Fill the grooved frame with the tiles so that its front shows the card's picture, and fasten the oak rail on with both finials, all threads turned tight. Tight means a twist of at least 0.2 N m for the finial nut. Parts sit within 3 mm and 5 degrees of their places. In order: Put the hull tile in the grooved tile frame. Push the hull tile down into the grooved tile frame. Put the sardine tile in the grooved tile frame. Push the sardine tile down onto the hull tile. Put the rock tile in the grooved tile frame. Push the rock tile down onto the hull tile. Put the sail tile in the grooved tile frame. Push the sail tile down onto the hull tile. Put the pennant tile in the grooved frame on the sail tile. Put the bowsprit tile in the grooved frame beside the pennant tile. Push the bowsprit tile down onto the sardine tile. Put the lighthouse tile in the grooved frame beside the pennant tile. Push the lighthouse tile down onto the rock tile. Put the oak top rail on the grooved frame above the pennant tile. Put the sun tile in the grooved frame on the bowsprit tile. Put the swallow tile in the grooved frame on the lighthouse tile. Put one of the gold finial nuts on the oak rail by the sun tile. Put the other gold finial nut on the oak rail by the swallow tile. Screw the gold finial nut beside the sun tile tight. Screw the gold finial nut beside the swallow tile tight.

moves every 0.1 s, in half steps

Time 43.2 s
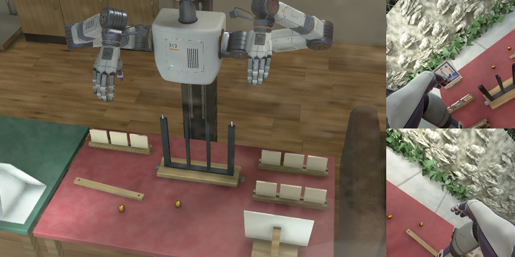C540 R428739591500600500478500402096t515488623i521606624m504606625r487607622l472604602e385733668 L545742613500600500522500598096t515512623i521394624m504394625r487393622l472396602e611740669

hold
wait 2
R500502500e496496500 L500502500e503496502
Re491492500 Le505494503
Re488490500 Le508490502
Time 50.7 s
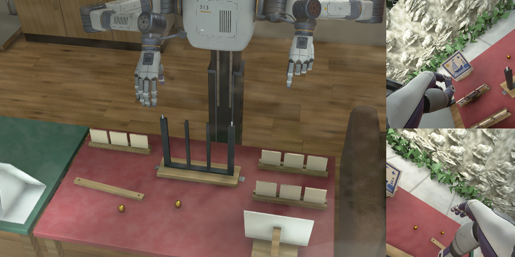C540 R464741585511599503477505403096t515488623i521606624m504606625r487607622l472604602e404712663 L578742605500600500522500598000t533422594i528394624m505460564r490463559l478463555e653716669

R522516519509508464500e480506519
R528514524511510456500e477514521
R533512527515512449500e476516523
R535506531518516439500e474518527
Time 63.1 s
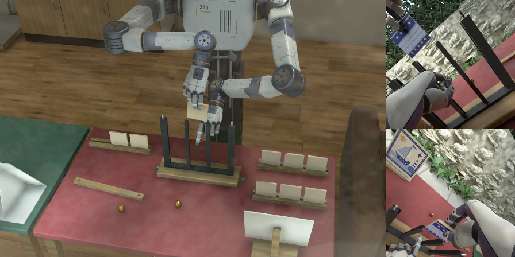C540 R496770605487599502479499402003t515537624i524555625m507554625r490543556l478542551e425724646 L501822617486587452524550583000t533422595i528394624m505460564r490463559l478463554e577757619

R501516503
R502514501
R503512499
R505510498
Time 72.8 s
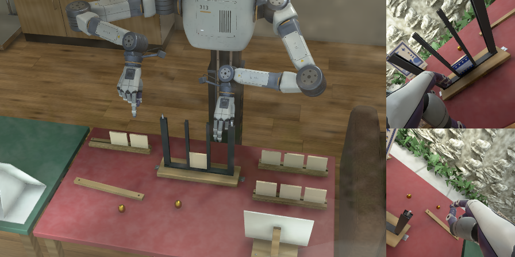C540 R439776617500600500478500402000t533578595i529610621m505541564r490537559l478537554e382728698 L517822633500600500522500598085t515501624i524402626m506400625r490460566l479461560e599762626

L558504461t500488500i500511500m500512500
L574504449t500487500i500512500m500512500e587454521
L587504438t500486500i500513500m500512500e596444528
L585502433t500487500i500512500m500512500
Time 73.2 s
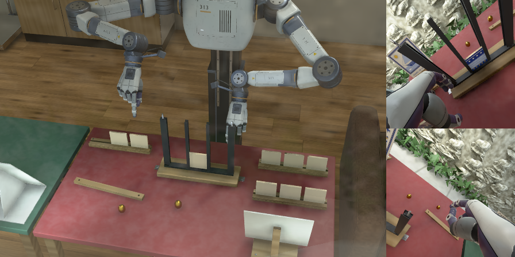C540 R439776617500600500478500402000t533578595i529610621m505541564r490537559l478537554e382727698 L530823624500600500522500598054t515485625i524417625m506415625r490460566l479461560e615754629

L585504428t500490500i500512500m500512500
L580504426t500491500i500512500m500512500
L578504422t500491500i500512500m500512500
L575504418t500501500i500502500m500506500e549458532
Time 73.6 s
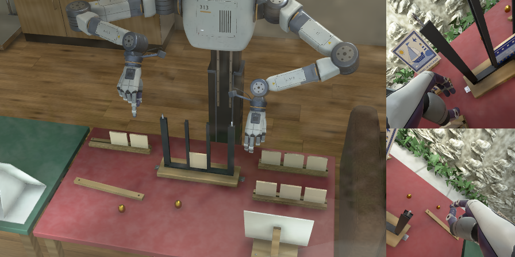C540 R439776617500600500478500402000t533578595i529610621m505541564r490537559l478537554e382728698 L544824611500600500522500598030t515474625i524430625m506428625r490460566l479461560e630745638

L573502415500500500500t500496499i500503499m500503499r500500499l500499499
L569502413t500497500i500504500m500505500r500500501l500499500
L566502411t500495499i500504500m500502500r500500499l500500499
L564502410t501493498i500504499m500503499r500500497l500500498
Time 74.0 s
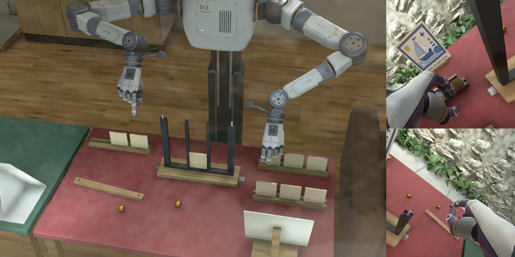C540 R439776617500600500478500402000t533578595i529610621m505541564r490537559l478537554e382728698 L560825592500600500522500598018t515470624i524436625m506436625r490460566l479461559e636739642

L562502409t500501500i500501500m500501500r500500501l501500500
L559502409t500498500i500502500m500502500r500500501e498482495
L557502415t500495499i500503500m500504499r500499498l500499498e492486489
L549502424t500501500i500500501m500501500r500500499l500500499e488486484
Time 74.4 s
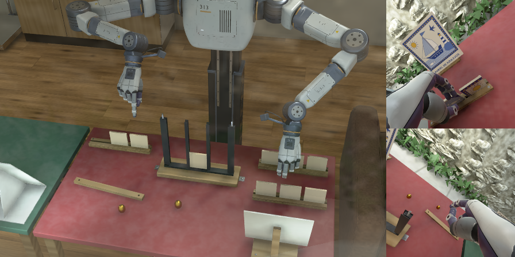C540 R439776617500600500478500402000t533578595i529610621m505541564r490537559l478537554e382727698 L572825574500600500522500598013t515466623i524439625m506438625r490460565l479461559e636736642

L537502445t500502501r500500501l500500501e491492488
L525500463i500498500r500500502l500500502e493496492
L514500483t500502501r500500502l500500502
hold
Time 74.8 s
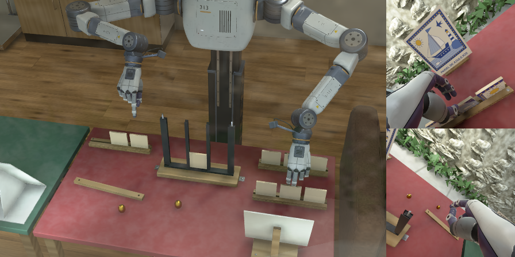C540 R439776617500600500478500402000t533578595i529610621m505541564r490537559l478537554e382728698 L578826566500600500522500598015t515468624i524438625m506438625r490460566l478460559e635735640

hold
hold
L497516501
L497532501
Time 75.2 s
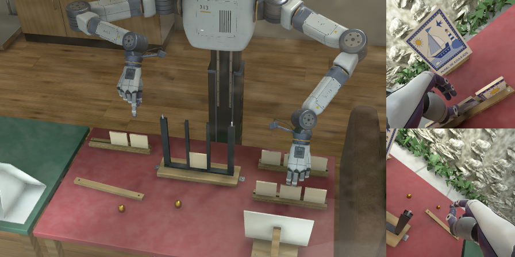C540 R439776618500600500478500402000t533578595i529610621m505541564r490537559l478537554e382728698 L577827566500600500522500598016t515469624i524438625m506438625r490460566l478461560e634735640

L497542501
L500542500t500495500i500504500m500504500
L500538500500502500500
L499532502t500495500i500504500m500504500
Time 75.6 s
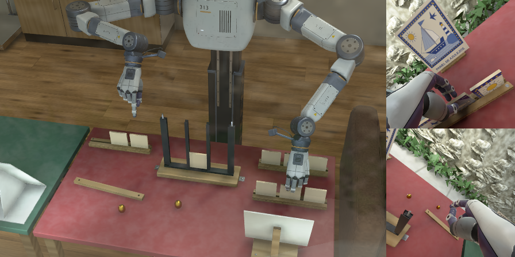C540 R439776617500600500478500402000t533578595i529610621m505541564r490537559l478537554e382728698 L577834566500600500522500598010t515466625i524440625m506441625r490460566l478461560e632740638

L500518500t500495500i500504500m500505500
Lt500495500i500504500
L500500500t500497500i500505500m500505500
Lt500497499i500501500m500501500
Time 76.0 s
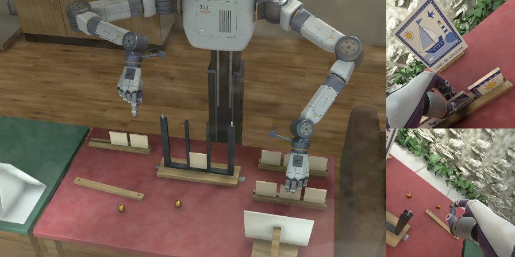C540 R439776618500600500478500402000t533578595i529610621m505541564r490537559l478537554e382728698 L577836566500600500523500597004t515463625i524444626m506444626r490460566l478461560e631741638

L500502500t500492497i499502499m500502498r500500498l500500499
Lt501489496i499502499m500503498r500500497l501500497
Lm500504498
Li499505498m500505498r500500497
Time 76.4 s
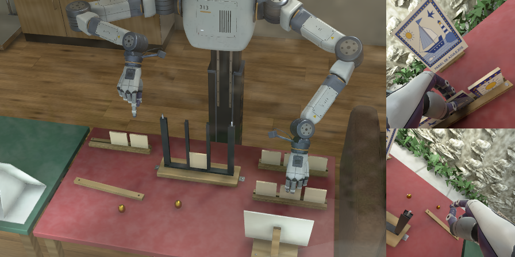C540 R439776617500600500478500402000t533578595i529610621m505541564r490537559l478537554e382728698 L577837566500600500523500597003t515461624i524443626m506443625r490460564l479461557e631741638

Lr500500497l501500498
R509500505 L500492500l501500498
R524500511 L500478500r500500497l500500498
R550500521 L500456500r500500497l500500498
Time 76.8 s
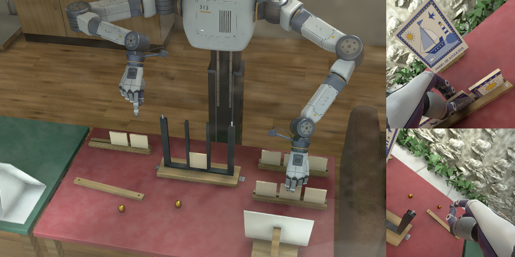C540 R442776619500600500478500402000t533578595i529610621m505541564r490537559l478537554e382728697 L577834566500600500523500597003t515462624i524444625m506444625r490460560l479460555e632740638

R576500533 L500434500
R594502541e526502437 L497414501r500499497l500499498e521452512
R602504543e535500421 L492396502
R607512539496498500500 L474390510
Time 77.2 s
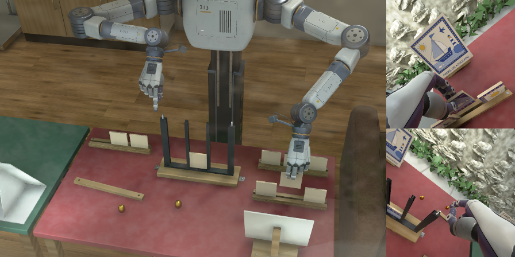C540 R458776625500600500478500402000t533578595i529610621m505541564r490537559l478537554e387728686 L577819566500600500523500597003t515462624i524444625m506444625r491459558l479460553e636732641

R609522535493498501500 L450400520501500498500r499499499l500499498
R607536530490496501500 L427414528500500496500
R601548520485494503500 L414426535
R597562510480492503500e588556416 L406432537499500497500r500498499
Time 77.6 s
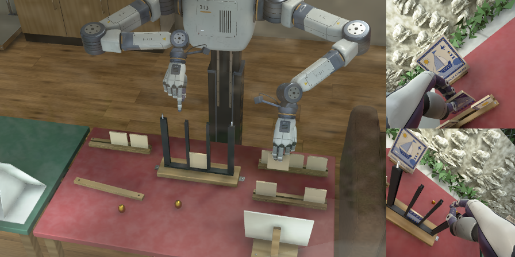C540 R481784631498600490481490402000t533578595i529610621m505541564r490537559l478537554e400735667 L562800572502600500522500597003t515462624i524444625m506444625r490459557l478459551e635727640

R592572503476492503500e587562429 L405436539499500497500
R583578496474490502500e584562448 L406436537500500496500
R575586489473490503500 L405434539
R569590483470490504500 L405436539500500496500e441466454
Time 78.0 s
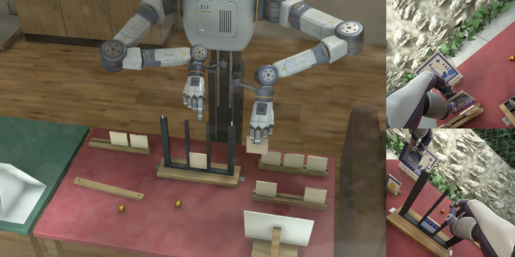C540 R497800629497596473488473404000t533578595i529610621m505541564r490537559l478537554e417748655 L544787580504600499522500598003t515462624i524444625m506444625r490457556l478459551e627723632

R567592482469488503500 L406436537e434466454
R564590479469488503500 L405436539499500497500e422462455
R559584476471490502500e563570503 L405436539499500497500e420462458
R544572470478492502500e542566514 L405434539500500496500e414460461
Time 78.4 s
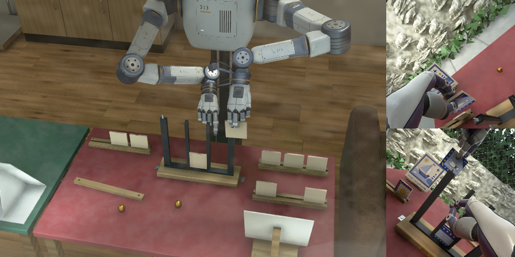C540 R510817624498589454495454411000t533578595i529610621m505541564r490537559l478537554e432761652 L525775588506600498522500598003t515462624i524444625m506444625r490457556l478459551e613716623

R522552460486494501500e517546519 L405434539e409460466
R504532452e497528519 L405436539499500497500e405458473
R492516452e486516517 L406436537499500497500
R491508467500500500500 L429448538500500496500
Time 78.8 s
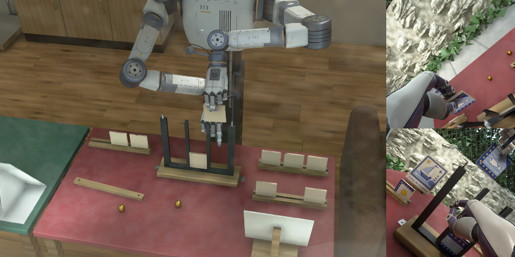C540 R511823615498587451497451413000t533578595i529610621m505541564r490537559l478537554e433768656 L507762595508600498522500598003t515462624i524444625m506444625r490457556l478459551e595707617

R494502483 L466472541498500495500
L513504535
L545532523499502497500
L549548507
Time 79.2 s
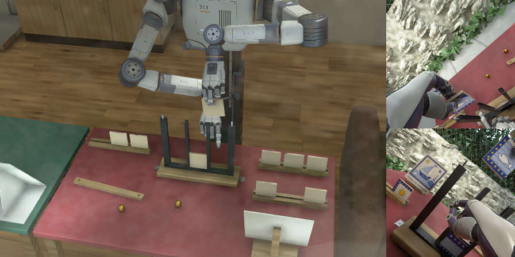C540 R511823614498587450497450413000t533578595i529610621m505541564r490537559l478537554e432768656 L510764601511599497523500597003t515462624i524444625m506444625r490457556l478459551e592706617

L531550501
L509536500
hold
hold
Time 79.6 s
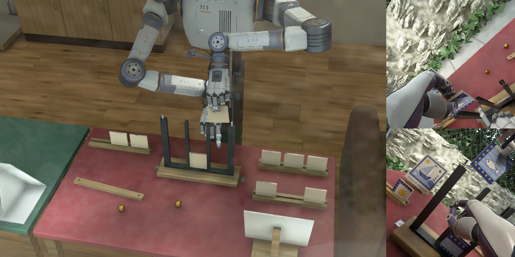C540 R510823614498587450497450413000t533578595i529610621m505541564r490537559l478537554e432768656 L512770601511599497523500597003t515462624i524444625m506444625r490457556l478459551e595710617

hold
hold
hold
R500500500 L501500498
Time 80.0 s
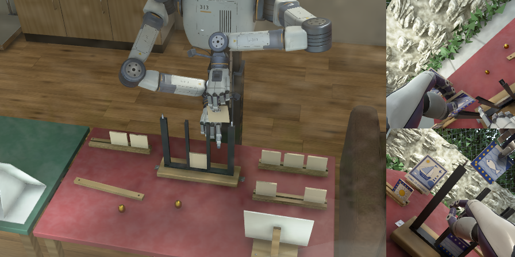C540 R511823614498587450497450413000t533578595i529610621m505541564r490537559l478537554e432768656 L512770601511599497523500597003t515462624i524444625m506444625r490457556l478459551e595710617

L500502500497500498500
L500508504492500498500
L499512506492502498500
L500514504
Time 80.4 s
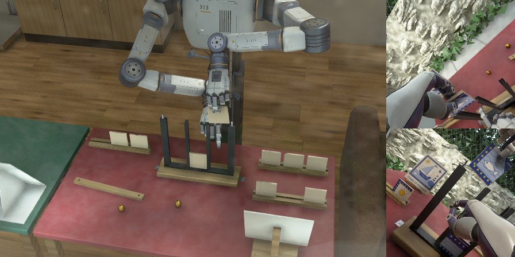C540 R511823614498587450497450413000t533578595i529610621m505541564r490537559l478537554e432768656 L512771602513599493523504597003t515462624i524444625m506444625r490457556l478459551e594710617

L499514502498500499500i499504499m499506498
L497512501
L495508502
L495506502e494496499
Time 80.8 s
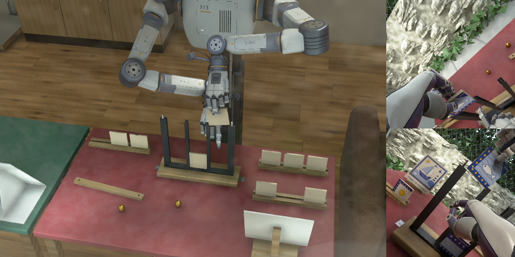C540 R511823614498587450497450413000t533578595i529610621m505541564r490537559l478537554e432768656 L511773602513599493523504597003t515462624i523443626m506445626r490457556l478459551e593712616

L497508501
L501508498501500503500
L505512498502500508500
L513516498503500515500
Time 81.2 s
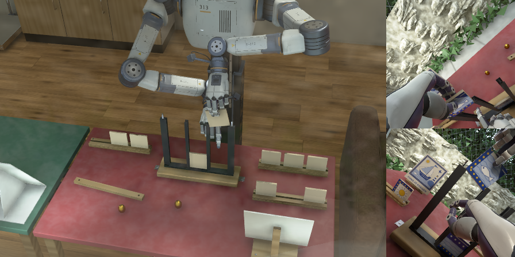C540 R510823614498587450497450413000t533578595i529610621m505541564r490537559l478537554e432768656 L511775602509599494523504597003t516462624i523443626m506445625r490457556l478459551e594712616

L515518497504500514500
L513512498502500508500
hold
Lt499492498i499506498m500504498
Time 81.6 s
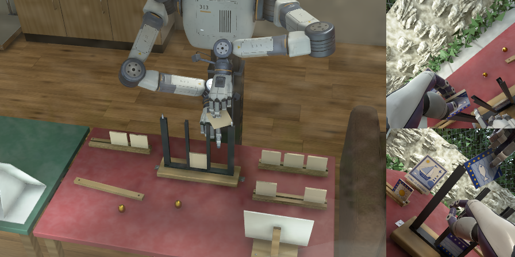C540 R511823614498587450497450413000t533578595i529610621m505541564r490537559l478537554e432768656 L513776601504600495523504597002t517461624i524443626m506445625r490457556l478459551e598715617

hold
hold
L503494499
L503484499
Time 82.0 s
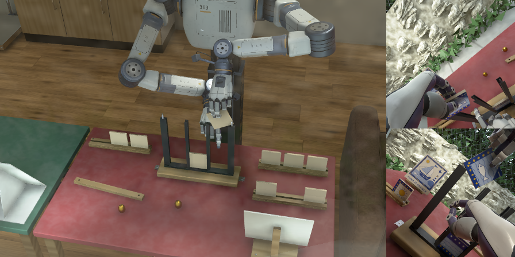C540 R511823614498587450497450413000t533578595i529610621m505541564r490537559l478537554e432768656 L513776601504600495523504597003t516462625i524443626m506445625r490457556l478459551e599715617

L503476499
L500472500
L500472500
L500476500t498492497
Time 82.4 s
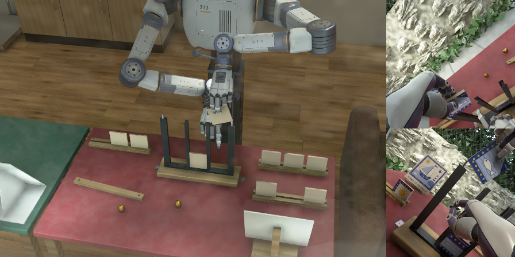C540 R511823614498587450497450413000t533578595i529610621m505541564r490537559l478537554e432768656 L513771601504600495523504597003t516462625i524443626m506445625r490457556l478459551e599712618

L500484500
L500494500
hold
hold
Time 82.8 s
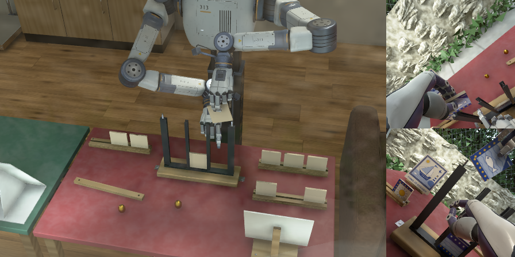C540 R511823614498587450497450413000t533578595i529610621m505541564r490537559l478537554e432768656 L513770601504600495523504597003t515462625i523444626m506445625r490457556l478459551e599711618

L500500500504502509500
L500502500505504519500e537510511
L503502499507506524500
L504502497506506522500
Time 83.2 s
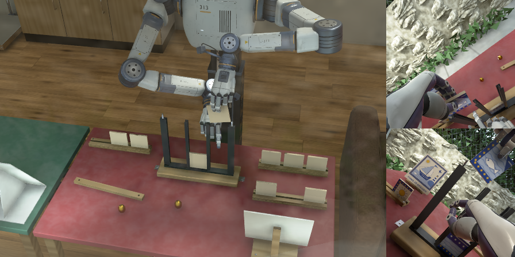C540 R511823614498587450497450413000t533578595i529610621m505541564r490537559l478537554e432768656 L513770601492600499525503597003t515462625i523444626m506445625r490457556l478459551e605713620

L501500498506504515500
hold
L497500501
hold
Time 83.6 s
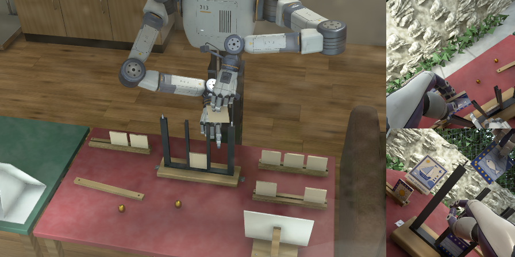C540 R510823614498587450497450413000t533578595i529610621m505541564r490537559l478537554e432768656 L512770601488599501526503596003t515462625i523444626m506445625r490457556l478459551e608715621

hold
L502504501500498500500
L502510501
L499514502
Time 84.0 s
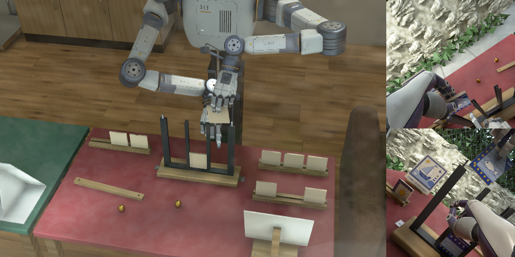C540 R511823614498587450497450413000t533578595i529610621m505541564r490537559l478537554e432768656 L513771601488599500525503597003t515462625i523444626m506445625r490457556l478459551e608716621

L497514501
L497512501
L497510501
L496508500
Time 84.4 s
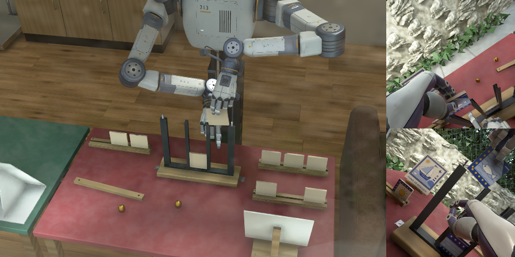C540 R511823614498587450497450413000t533578595i529610621m505541564r490537559l478537554e432768656 L512774602488599501525503597003t515462625i523444626m506445625r490457556l478459551e608717621

L497506501
L499508502501500503500
L502510501500500504500
L508516498501500510500
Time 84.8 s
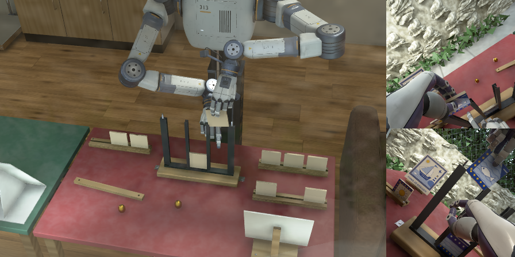C540 R511823614498587450497450413000t533578595i529610621m505541564r490537559l478537554e432768656 L512775602486599500525503597003t515462625i523444626m506445625r490457556l478459551e608719620

L514518496503500515500
L513514498
L505504498502500505500
hold
